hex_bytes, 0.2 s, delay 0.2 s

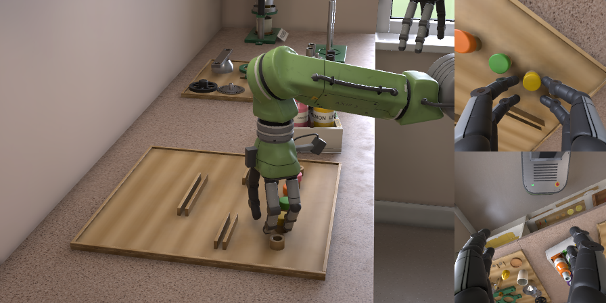R 444 371 1484, 0 100 0, -57 0 -82, 126, tips 18 -74 147, 18 74 147, -18 74 147, -18 -74 147. L 77 557 990, 0 100 0, 31 0 -95, 36, tips 18 26 147, 18 -26 147, -18 -25 147, -18 25 146. Base. Camera 591, 0 40 92, 100 0 0

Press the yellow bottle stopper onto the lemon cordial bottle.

800800800800800800000800800800800800800800800800800800800800800800800800800ECC8008137F58008027E780080B7E78008077F4800800800
